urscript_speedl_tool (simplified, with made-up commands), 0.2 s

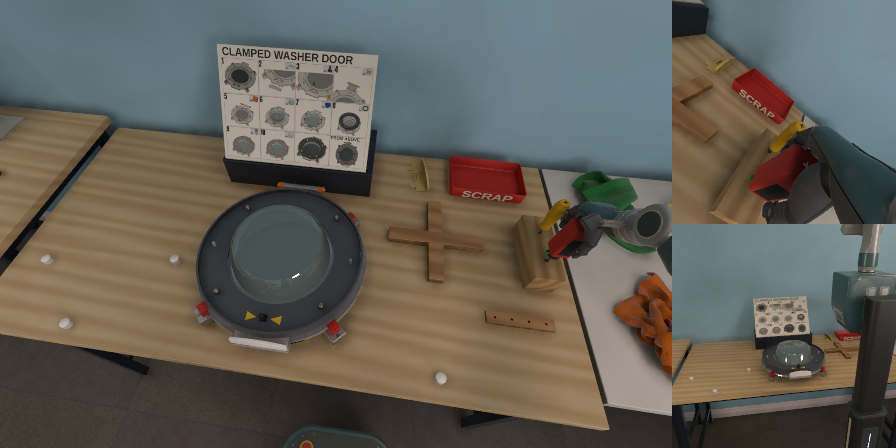R 527 633 398, -1 100 0, 13 0 99, 63, tips 15 8 125, 21 85 125, 4 86 125, -12 86 121, -27 84 111. Base. Camera 1605, 0 82 57, 100 0 0

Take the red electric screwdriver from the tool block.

speedl(in_tool([0.001, 0.001, 0.032, 0.00, 0.00, 0.00]), a=5)
rq_move(87)
set_thumb([0.000, 0.000, 0.000])
set_index([0.000, 0.000, 0.000])
set_middle([0.000, 0.000, 0.000])
set_ring([0.000, 0.000, 0.000])
set_little([0.000, 0.000, 0.000])
set_base([0.000, 0.000, 0.00])
